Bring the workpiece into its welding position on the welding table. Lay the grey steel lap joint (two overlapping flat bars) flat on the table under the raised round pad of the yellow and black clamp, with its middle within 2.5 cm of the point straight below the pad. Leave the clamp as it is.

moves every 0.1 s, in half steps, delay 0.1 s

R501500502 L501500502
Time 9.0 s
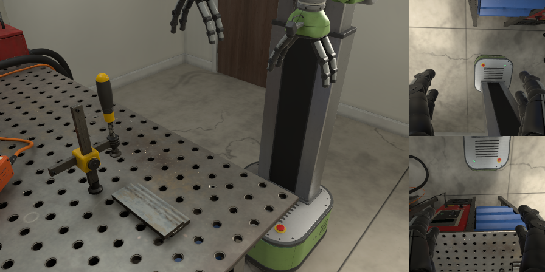C533 R501571494500600500573500432126t518426647i518574647m482574647r482426647e532536559 L565583450500600500427500568126t518574647i518426647m482426647r482574647e613542505

R501504502 L501504502
R501516502e500518500 L501516502e500518500
R501532502e500534500 L500532500e500534500
R501548502e500548500 L502548499e500546500
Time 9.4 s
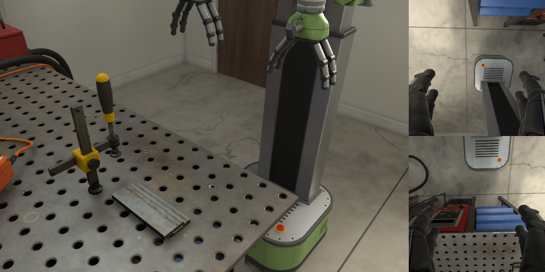C533 R501574495500600500574500432126t518426647i518574647m482574647r482426647e532538559 L565585450500600500427500568126t518574647i518426647m482426647r482574647e614544505

R500552500e500552500 L502552499e501550502
R502552499e500552500 L501552502e501550502
R502546499e500546500 L501546502e500548500
R501544502e500544500 L501544502e500546500
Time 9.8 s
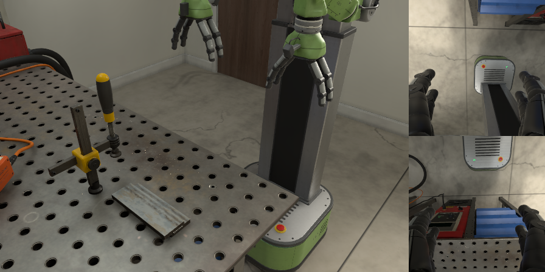C533 R501584494500600500574500432126t518426647i518574647m482574647r482426647e532548559 L565596450500600500427500568126t518574647i518426647m482426647r482574647e614554505

R501544502e500546500 L501544502e500546500
R501538502e500542500 L501538502e500542500
R502524501e499528498 L501524502e498532499
Re500510500 Le500512500
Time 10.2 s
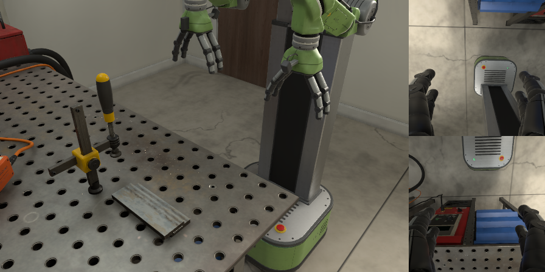C533 R501593494500600500573500432126t518426647i518574647m482574647r482426647e532557559 L565605450500600500427500568126t518574647i518426647m482426647r482574647e614563505

R501502502e500502500 Le500502500
hold
hold
hold
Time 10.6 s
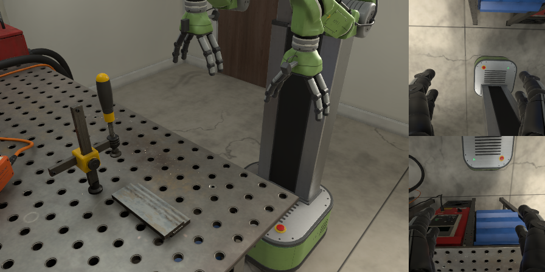C533 R501594495500600500573500432126t518426647i518574647m482574647r482426647e532559559 L565605450500600500427500568126t518574647i518426647m482426647r482574647e613565505

L484500482495498504500t500495500i500505500m500505500r500495500
L465500460488494508500t500490500i500510500m500510500r500490500
L442496436482490509500t500488500i500512500m500512500r500488500
L427494419479488512500t500490500i500511500m500511500r500489500
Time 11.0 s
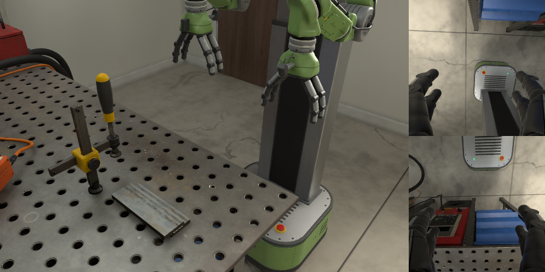C533 R501593495500600500573500432126t518426647i518574647m482574647r482426647e532559559 L560605444497600495425501566117t518567647i518434647m482434647r482566647e611567502

L418492411475488514500t500493500i500511500m500511500r500489500
L417490409475488516500t500495500i500511500m500511500r500489500
L417488409475488516500t500495500i500510500m500510500r500490500
L417486409475488516500t500494500i500504500m500504500r500496500
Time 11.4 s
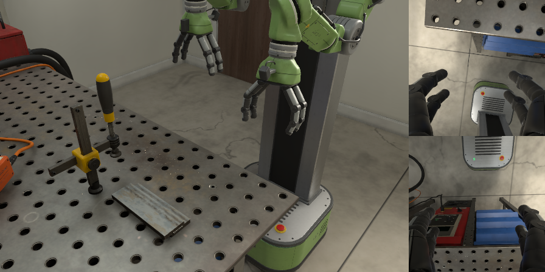C533 R500594494500600500574500432126t518426647i518574647m482574647r482426647e532559559 L543604425490597479419504558094t518557647i518447647m482447647r482553647e600573491

L417486409475490514500t500493500i500504500m500504500r500496500
L417488409475490516500t500500501i500506500m500506500r500494500
L415488410475490516500t500490500i500523498m500523498r500477498
L415490410475488516500t500499500i500500499m500500499r500500499
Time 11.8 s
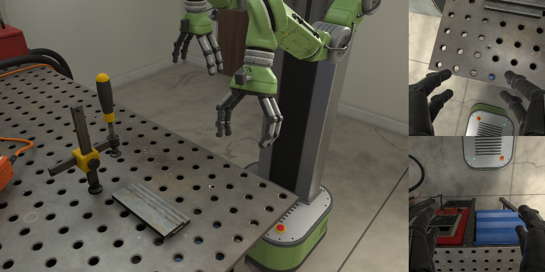C533 R501594494500600500573500432126t518426647i518574647m482574647r482426647e532559559 L525602405484591463414505551082t518552647i518454647m482454647r482546647e588574479

L415492410473488516500t500497499i500494500m500494500r500506500
L417494409473488516500
L417496409473488516500i500495500m500495500r500505500
L417500409473488516500
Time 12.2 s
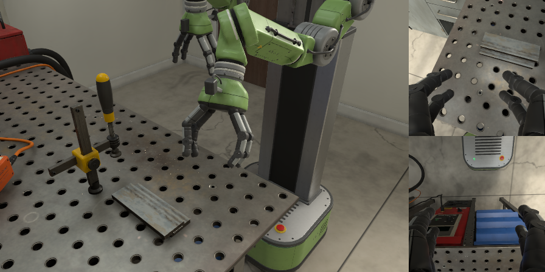C533 R500594494500600500574500432126t518426647i518574647m482574647r482426647e532559559 L508600386480582447409505542079t518548647i518453647m482453647r482547647e577572470

L418506411472488517500
L419512413470488517500
L428518425472488517500
L443518440475490516500
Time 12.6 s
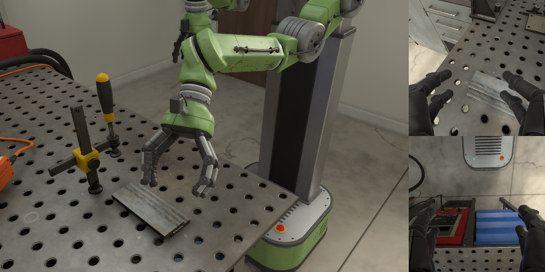C533 R500594494500600500573500432126t518426647i518574647m482574647r482426647e532559559 L490602366478568430405503532079t518548647i518452646m482452646r482548646e565566461

L459518460484496511500
L474514474
L488506489497500503500
L499500496
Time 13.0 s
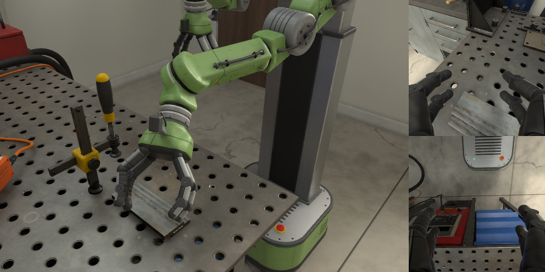C533 R500594494500600500574500432126t518426647i518574647m482574647r482426647e532559559 L482605358477561424404500529079t518548647i518452646m482452646r482548646e556559455

L502500501
hold
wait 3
L502496501
hold
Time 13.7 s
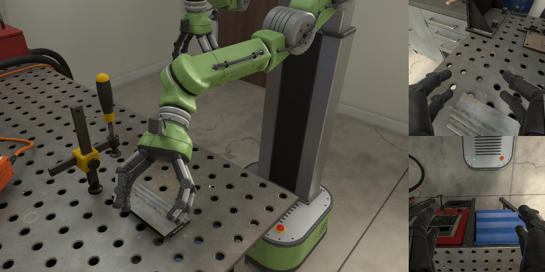C533 R500594494500600500574500432126t518426647i518574647m482574647r482426647e532559559 L482605358477560424404500529079t518548647i518452646m482452646r482548646e556559455

hold
hold
L501518502
L501536502
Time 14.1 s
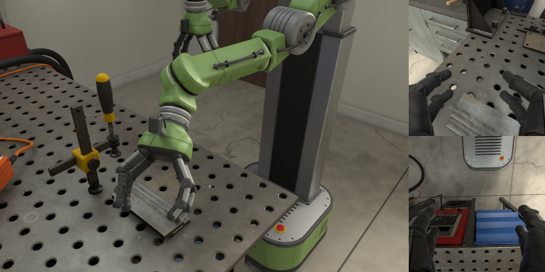C533 R500594494500600500574500432126t518426647i518574647m482574647r482426647e532559559 L482605357477560424404500529079t518548647i518452646m482452646r482548646e556559455

L501542504e492500494
L501534504e492500494
L501524504e493498496
L501512504
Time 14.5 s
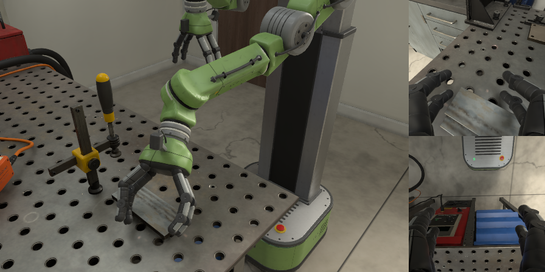C533 R500594494500600500574500432126t518426647i518574647m482574647r482426647e532559559 L482614358477560424404500529079t518548647i518452646m482452646r482548646e555559454

L500506515
L499502525
L497498540504500499500
L497498555508498498500
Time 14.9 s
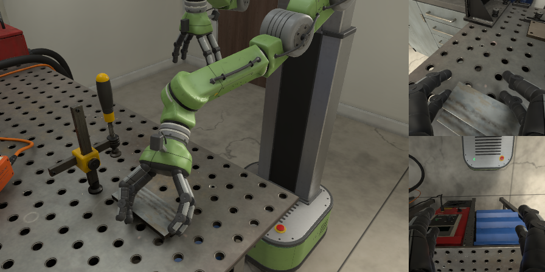C533 R501594494500600500574500432126t518426647i518574647m482574647r482426647e532559559 L482615360477560424404500529079t518548647i518452646m482449646r482548646e555560455

L498500571513496496500m500505500
L497500582515494494500m500507500
L497502588515496494500
L495502585515496496500m500508500
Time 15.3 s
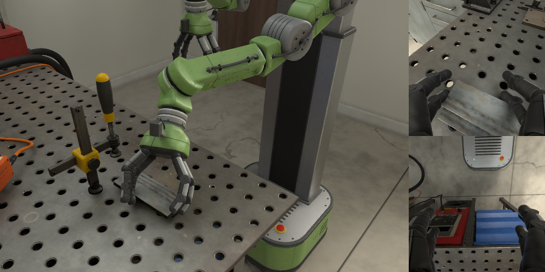C533 R501594494500600500573500432126t518426647i518574647m482574647r482426647e532559559 L481615374480567429403500526079t518547647i518452646m482447646r482549646e557564462

L498502571515496496500m500509500
L499502552512498497500m500510500
L501502531m500510501
L500502515m500510501r500497501
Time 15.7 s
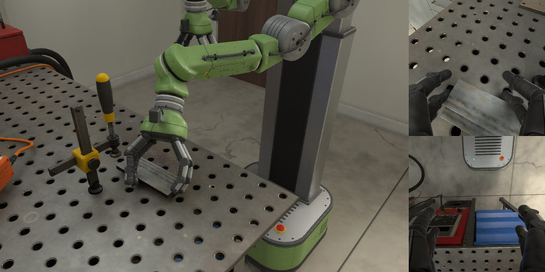C533 R500594494500600500573500432126t518426647i518574647m482574647r482426647e532559559 L480616386483573434403499524079t518547647i518452646m482449646r482550646e557567467

Lm500510501r500496501
Lm500510500
L501498504m500511500r500495500
L501486504
L499470504m500511500r500494500
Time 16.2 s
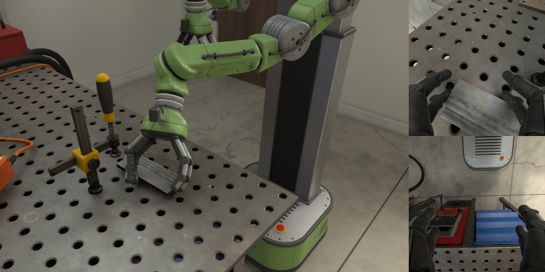C533 R501594494500600500574500432126t518426647i518574647m482574647r482426647e532559559 L480615387483573434403500524079t518547647i518452646m482450647r482550647e557567468

L504458507502510499500m500510500
L510458514501520498500r500499500
L517472514503528497500m500497500r500502500
L517484514503534497500m500493500r500503500
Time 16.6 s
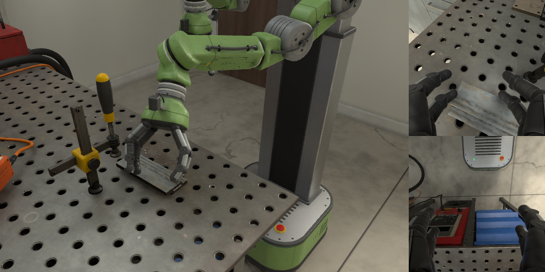C533 R500594495500600500573500432126t518426647i518574647m482574647r482426647e532559559 L481609389479574436405500531080t518548647i518452646m482460647r482545647e560568469

L517494514504536499500m500492500
L517498514504534499500
L517498514504534499500
L517498514503536497500
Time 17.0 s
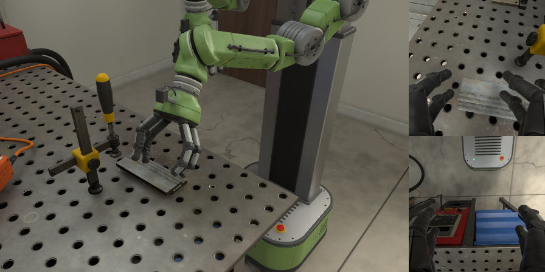C533 R501594494500600500574500432126t518426647i518574647m482574647r482426647e532559559 L484607392466576445415501553080t518548647i518452646m482453647r482547647e568572470

L517500516503536497500
L518504518504534499500
L520514517504532499500
L520524519502528499500
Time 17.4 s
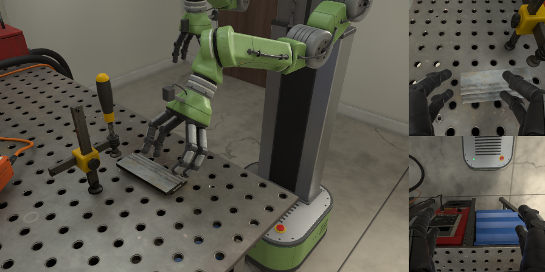C533 R500594494500600500574500432126t518426647i518574647m482574647r482426647e532559559 L487608395455578457431501573080t518548647i518452646m482452647r482548647e574574470

L514532513502518499500
L506534507
L501530502
L498522501
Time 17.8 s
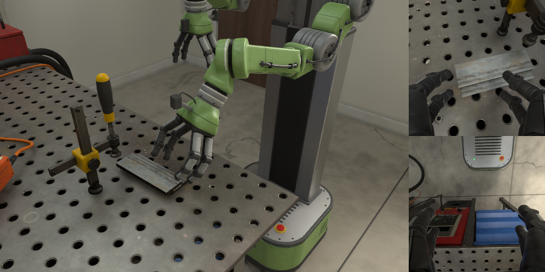C533 R501594494500600500574500432126t518426647i518574647m482574647r482426647e532559559 L489614398450579465442500582080t518548647i518452646m482452647r482548647e578576471

L492510500
L485502500
L476498503
L467498510
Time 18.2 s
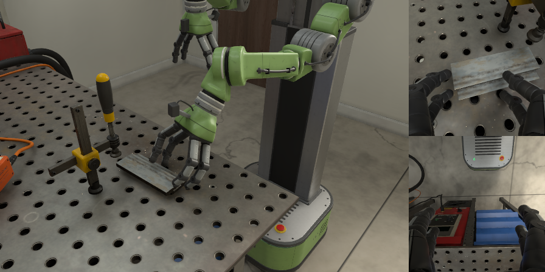C533 R500594494500600500574500432126t518426647i518574647m482574647r482426647e532559559 L487617398450579464442500582080t518548647i518452646m482452647r482548647e577576471

L453496516
L441498519
L441496519m500508500
L449496519m500510500
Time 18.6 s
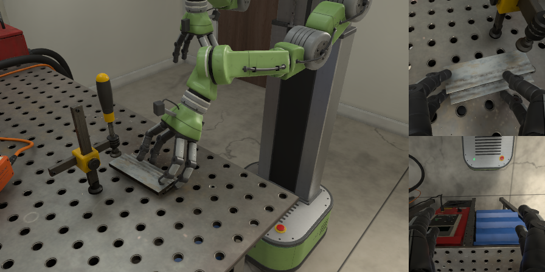C533 R501594494500600500574500432126t518426647i518574647m482574647r482426647e532559559 L479617400450579464442500581080t518548647i518452646m482445646r482548647e571574469

L459496516m500511500
L468496513m500512501
L476496511m500512501
L484496509m500513501
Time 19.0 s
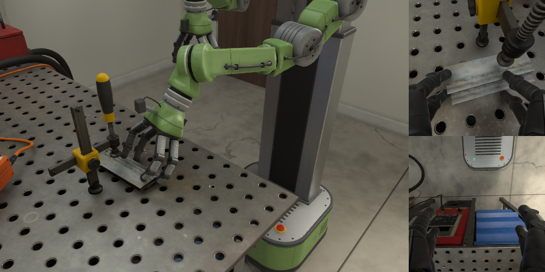C533 R500594494500600500573500432126t518426647i518574647m482574647r482426647e532559559 L470617402450579464442500581079t518547647i518452646m482447646r482548647e565571469

L489496505
Lm500512500
L499498504
Lm500507500
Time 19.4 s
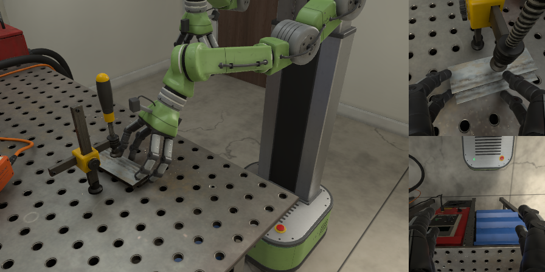C533 R500594494500600500573500432126t518426647i518574647m482574647r482426647e532559559 L468617403450579464442500581079t518548647i518452646m482454647r482548647e564570468

Lm500506500
L504496505
L513496509m500505500
L526492517m500504500
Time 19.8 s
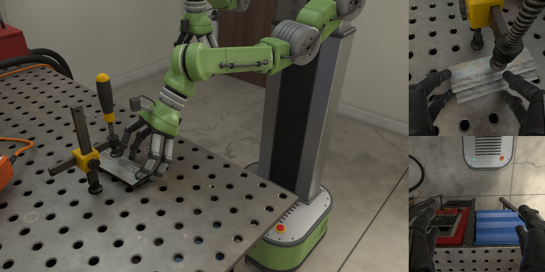C533 R500594494500600500574500432126t518426647i518574647m482574647r482426647e532559559 L468617404450579464442500582080t518548647i518452646m482455647r482548647e564570469

L541484526
L553470530m500496500
L564452533m500494500
L564438533
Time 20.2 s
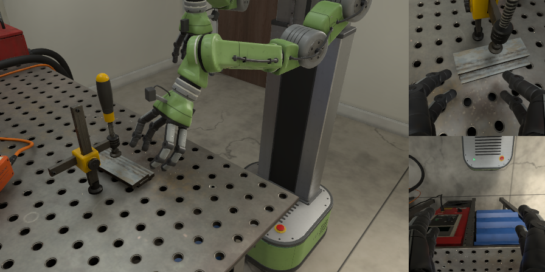C533 R500594495500600500574500432126t518426647i518574647m482574647r482426647e532559559 L477612409449579464442500582080t518548647i518452646m482457647r482548647e571574473

L556432529
L545438524
L530454516m500499500
L517474508
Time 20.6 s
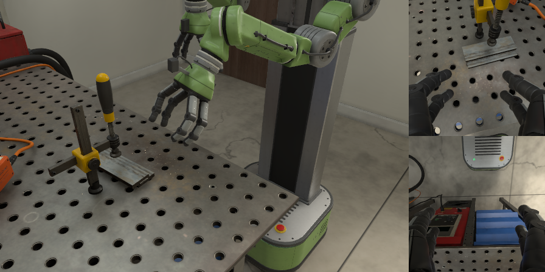C533 R501594495500600500574500432126t518426647i518574647m482574647r482426647e532559559 L488599415449578464442500582080t518548647i518452646m482453647r482548647e579576478

L507488504
hold
hold
hold
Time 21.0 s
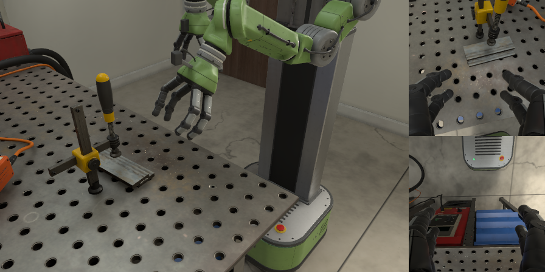C533 R500594494500600500574500432126t518426647i518574647m482574647r482426647e532559559 L489597416450579464442500581079t518548647i518452646m482452647r482548647e580576479

hold
hold
hold
hold
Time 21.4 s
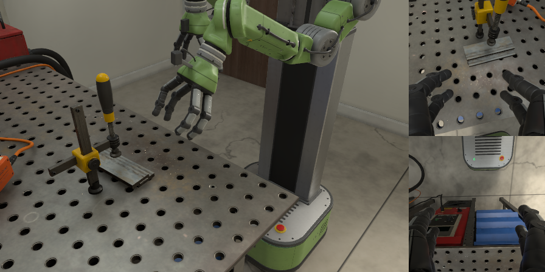C533 R500594494500600500574500432126t518426647i518574647m482574647r482426647e532559559 L489597416450579464442500581079t518548647i518452646m482452647r482548647e580575479

hold
hold
hold
hold
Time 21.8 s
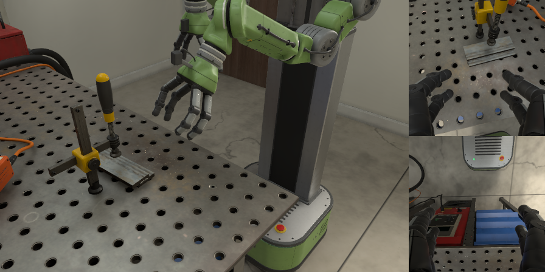C533 R500594494500600500574500432126t518426647i518574647m482574647r482426647e532559559 L489597416450579464442500581079t518548647i518452646m482452647r482548647e580575479

done
